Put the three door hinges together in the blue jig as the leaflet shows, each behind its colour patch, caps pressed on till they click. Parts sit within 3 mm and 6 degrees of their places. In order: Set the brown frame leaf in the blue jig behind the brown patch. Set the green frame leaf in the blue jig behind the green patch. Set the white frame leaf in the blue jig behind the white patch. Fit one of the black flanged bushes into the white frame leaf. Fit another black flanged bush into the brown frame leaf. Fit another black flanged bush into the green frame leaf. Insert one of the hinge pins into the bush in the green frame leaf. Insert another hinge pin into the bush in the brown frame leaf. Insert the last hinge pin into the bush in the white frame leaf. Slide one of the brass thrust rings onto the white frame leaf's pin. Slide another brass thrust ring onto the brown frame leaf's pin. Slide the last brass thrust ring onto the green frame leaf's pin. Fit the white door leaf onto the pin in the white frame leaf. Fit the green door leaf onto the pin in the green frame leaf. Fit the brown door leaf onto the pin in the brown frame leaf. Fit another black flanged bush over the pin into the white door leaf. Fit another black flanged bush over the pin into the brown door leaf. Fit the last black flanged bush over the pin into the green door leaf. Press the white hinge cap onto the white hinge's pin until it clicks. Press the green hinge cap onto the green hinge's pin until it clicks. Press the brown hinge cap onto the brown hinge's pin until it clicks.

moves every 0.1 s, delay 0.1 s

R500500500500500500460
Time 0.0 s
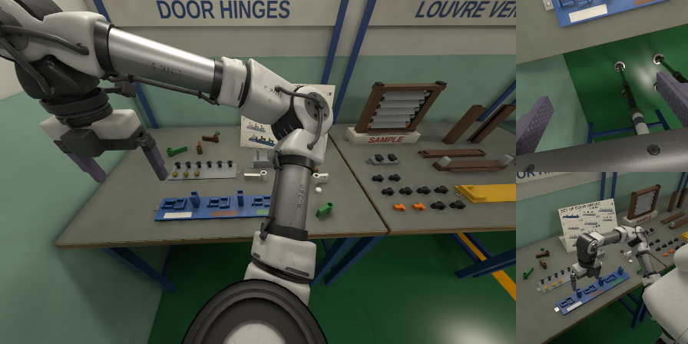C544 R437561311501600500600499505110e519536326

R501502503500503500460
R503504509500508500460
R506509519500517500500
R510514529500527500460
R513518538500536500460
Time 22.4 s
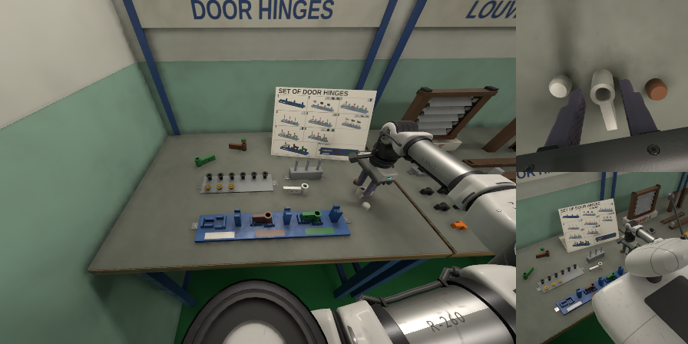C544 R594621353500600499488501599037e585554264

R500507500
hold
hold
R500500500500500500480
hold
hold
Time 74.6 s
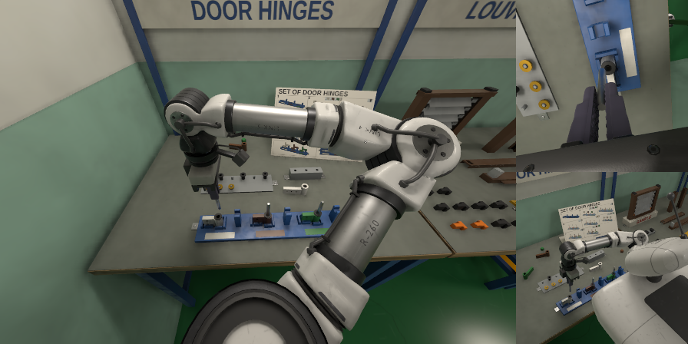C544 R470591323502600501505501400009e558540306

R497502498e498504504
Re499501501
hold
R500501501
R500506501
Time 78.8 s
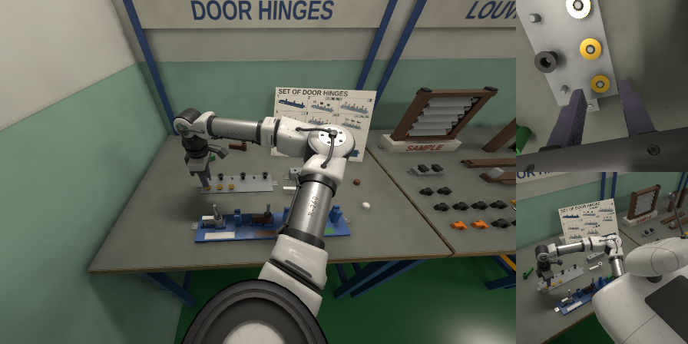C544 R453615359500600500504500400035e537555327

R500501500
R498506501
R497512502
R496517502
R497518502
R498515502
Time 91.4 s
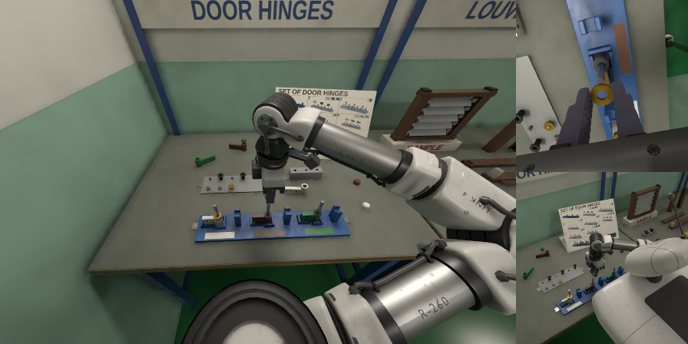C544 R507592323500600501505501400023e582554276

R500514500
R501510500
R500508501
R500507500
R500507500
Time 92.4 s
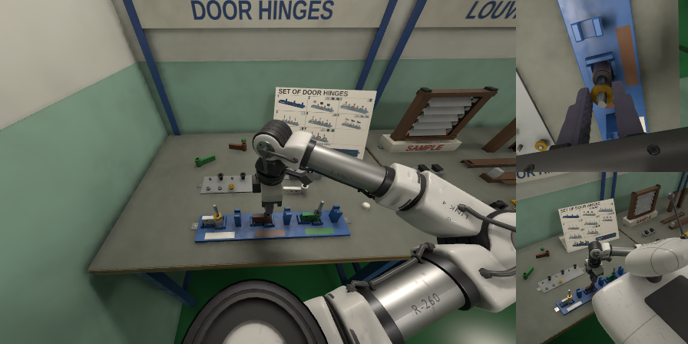C544 R507607324501600500504500400023e583560277

R500515500
R501511500
R501507500
R500505500
hold
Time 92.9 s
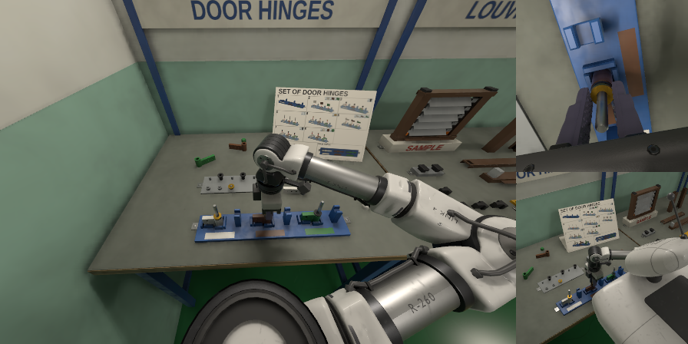C544 R507614324501600500504500400023e584563277

hold
hold
R500500500500500500512
hold
hold
hold
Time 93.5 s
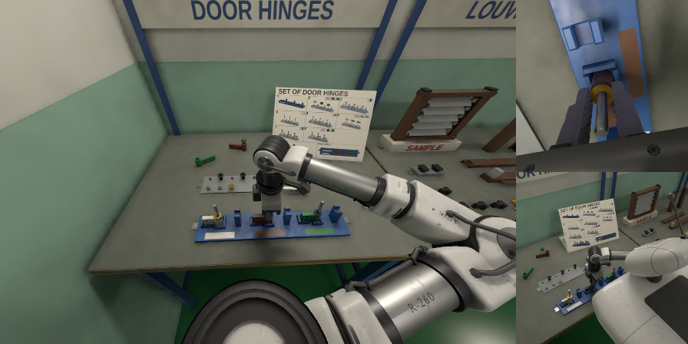C544 R507614324501600500504500400025e584564277

hold
hold
R500495500
R500487500
R498474501
R496461504
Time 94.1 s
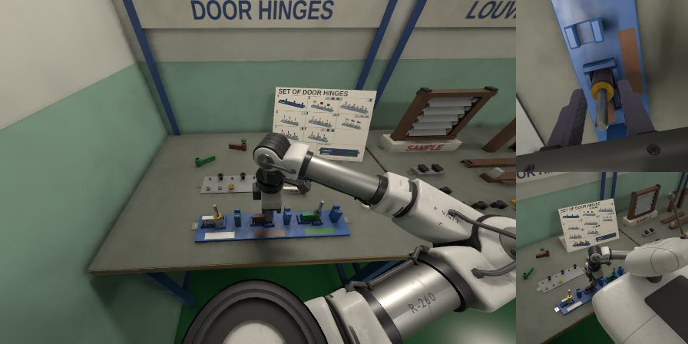C544 R507612324501600500504500400035e583562277

R489459512
R480469522
R471486532
R465502540
R462515544500500501500
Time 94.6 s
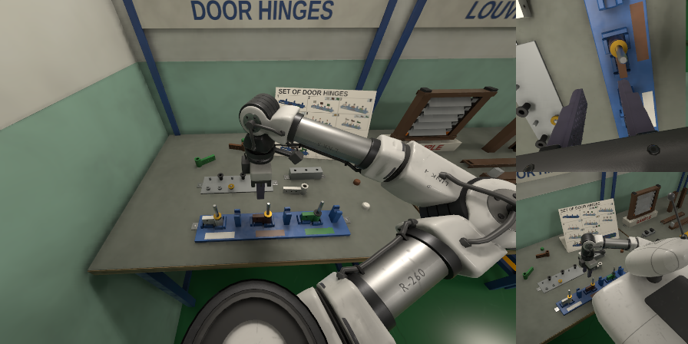C544 R499596333501600500504500400035e576552288

R462524544
R464530541
R468534537
R475532529
R484525519
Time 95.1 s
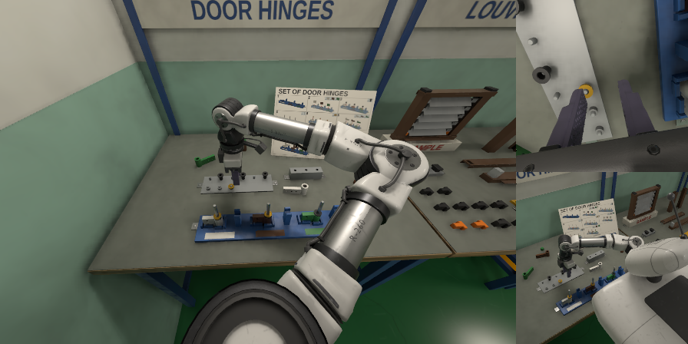C544 R481606353501600499504499400035e559554312

R493516509
R498507503
hold
R500500500
hold
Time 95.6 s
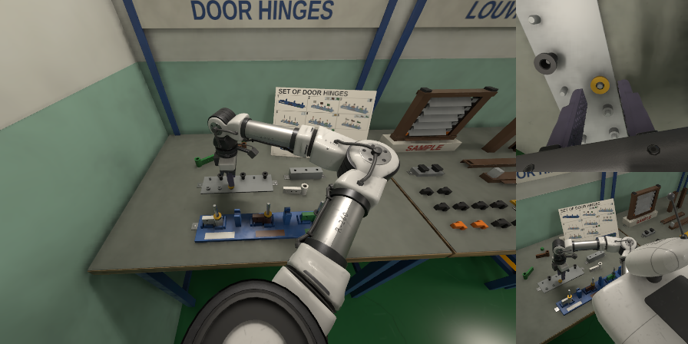C544 R475615360500600500504500400035e555558317

R499503501
R497508502
R496514502
R496518502501500500500
R497517502
R498513501
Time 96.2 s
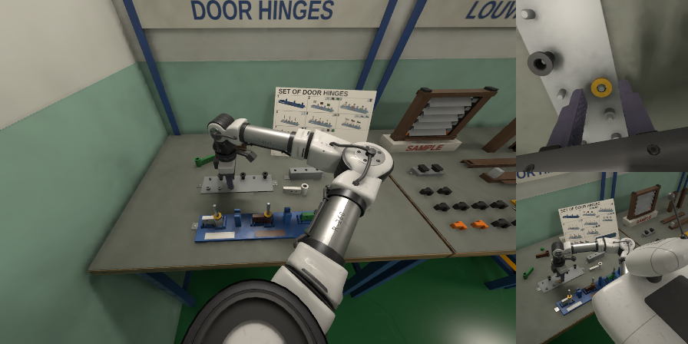C544 R474621361500600500504500400035e554560318

R500508500
hold
hold
R500500500500500500486
hold
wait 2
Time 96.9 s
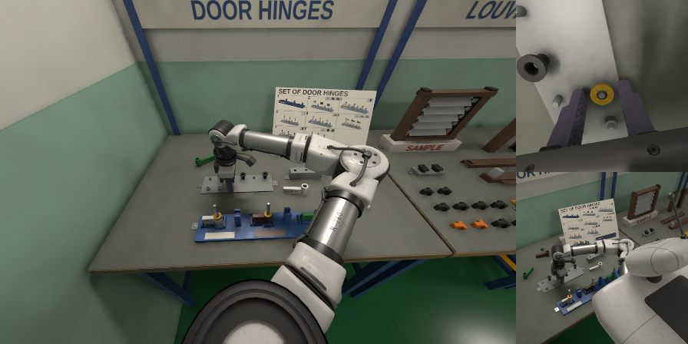C544 R474625361500600501504501400035e554562319

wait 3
R500500500500500500497
hold
hold
R500494500
R502487499
R508481496
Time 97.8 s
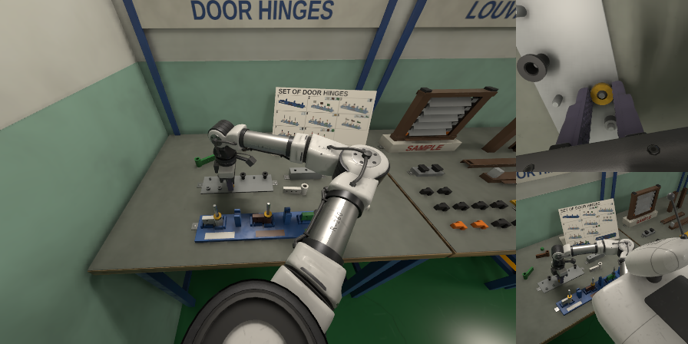C544 R474624361500600501504501400023e554562319

R516478492
R529474485
R540471480
R547471476
R549474475500500500500
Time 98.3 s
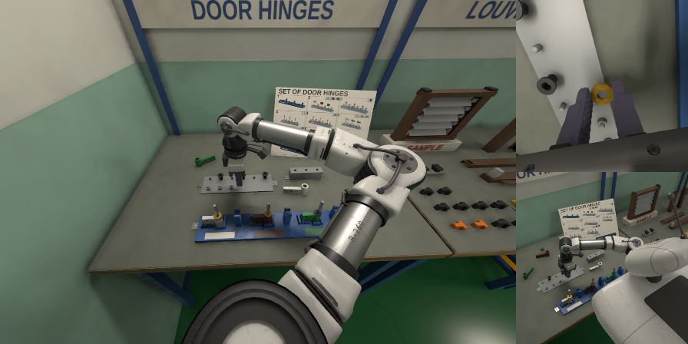C544 R486611355500600501504501400023e563556308

R551476475
R551477475e529501451
R552479474
R553480474500500499500
R553481473e516488440
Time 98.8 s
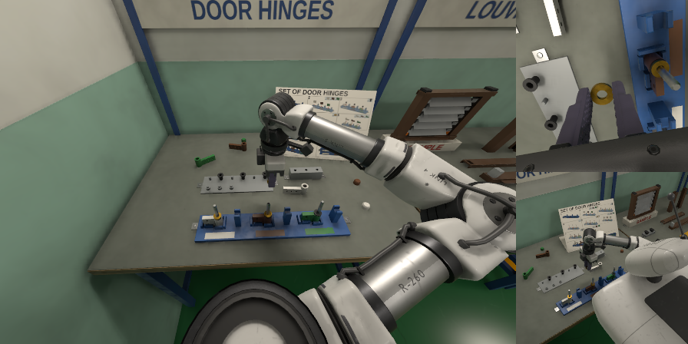C544 R512598342500600502504502400023e580554282

R553483474e511488440
R551486474e508497446
R547489476e503494449
R535495483e499491462
R521501490
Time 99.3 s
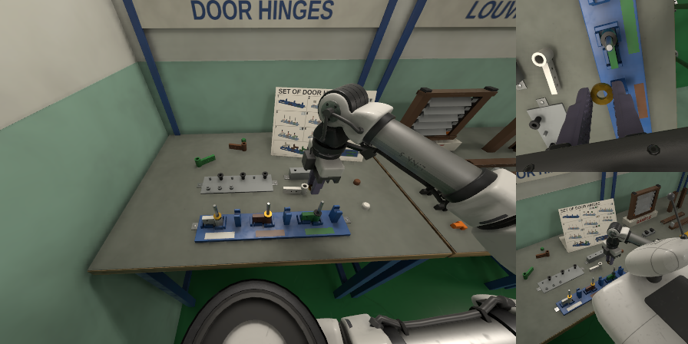C544 R540590328500600502504502400023e585551251

R509503496
R503501499
hold
hold
R501508501
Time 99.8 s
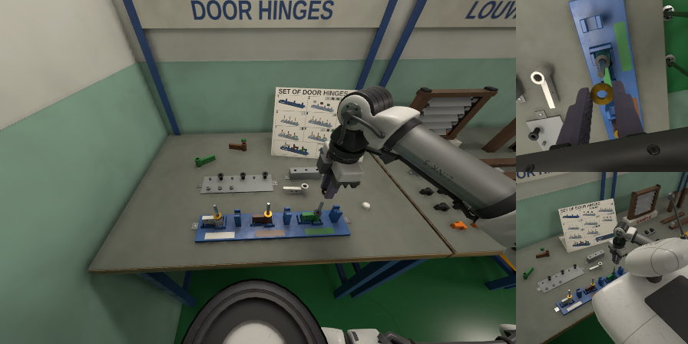C544 R545590326500600502504502400023e585551246

R502516501499500500500
R502520501
R501519501499499500500
R500515500
R500510500
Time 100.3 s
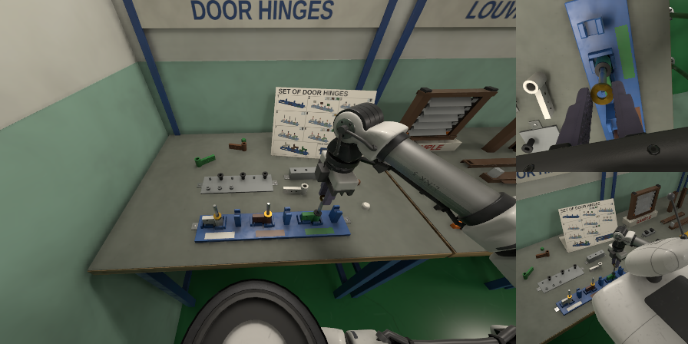C544 R546598326500600500505500400023e586554246

R500508500
R500507500
R500507500
R500509500
R500512500
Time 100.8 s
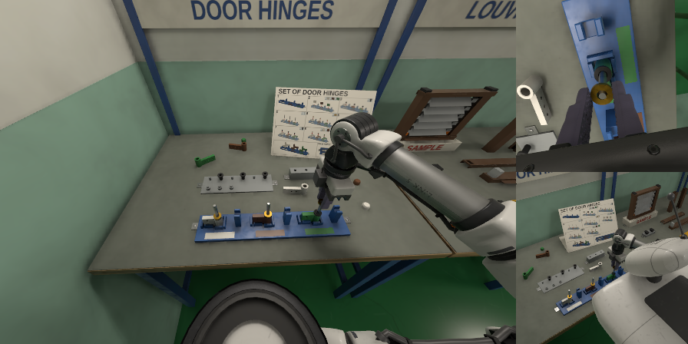C544 R546602326500600500505500400023e587557246

R500516500
R500518500
R500518500
R500515500
R500511500
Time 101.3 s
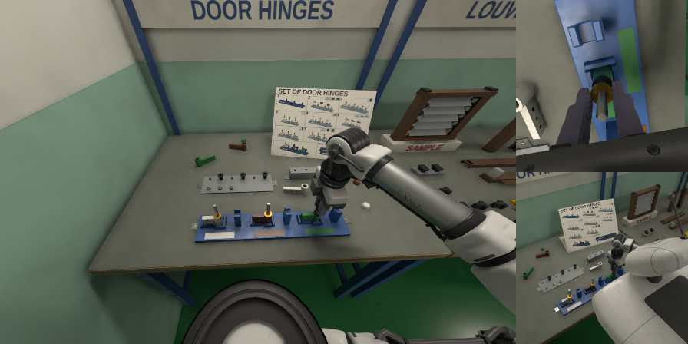C544 R546611326500600500505500400023e588561246

R500507500
R500505500
R500503500
hold
hold
R500500500500500500512
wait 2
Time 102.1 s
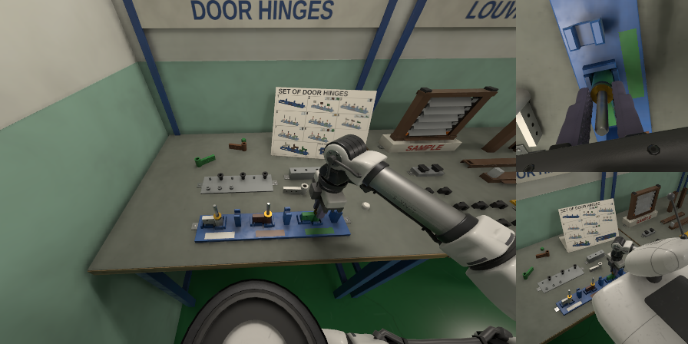C544 R546614326500600500505500400023e588563246

hold
hold
hold
R500496500
R500488500
R500475501500504500500
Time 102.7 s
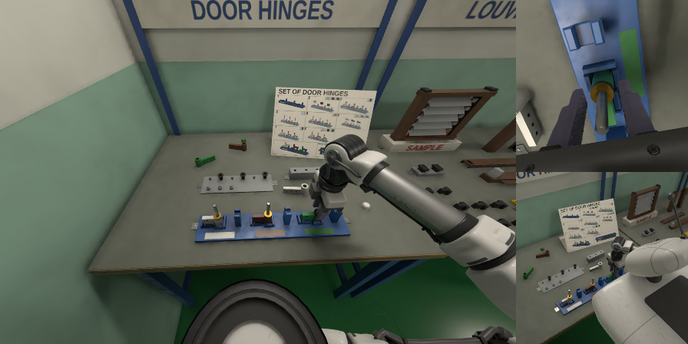C544 R546614326500600500505500400035e588563246

R500462503500509500503
R499459506500519500500
R499468510500533500500
R499480514500542500500
R499489515500544501500e490472508
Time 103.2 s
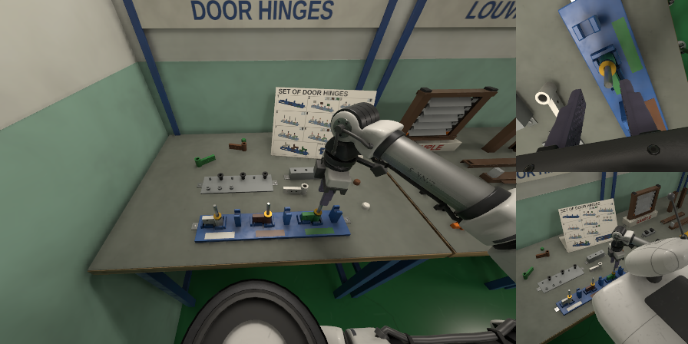C544 R546597329501600500475500403038e585551248

R499495515501544501500e495487511
R499498515501545500500e498496513
R500501515501545500500e498497513
R500504514501545500500e499501514
R499505514501545501500e500503514
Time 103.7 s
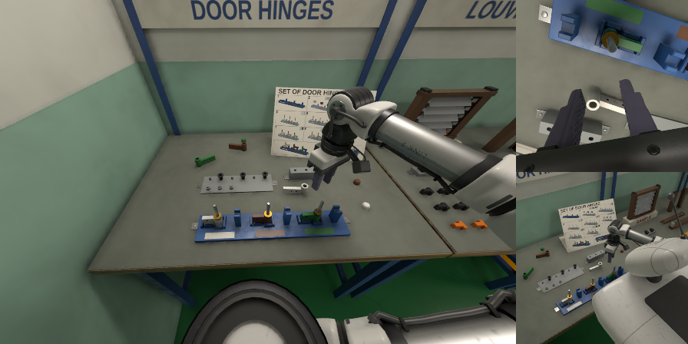C544 R545594337501600500412501453038e582543254

R499506515501545501500e501507515
R499508515500545501500e499502514
R500509515500545500500e499502513
R500509515501545500500e499504514
R499511514501545500500e498502513
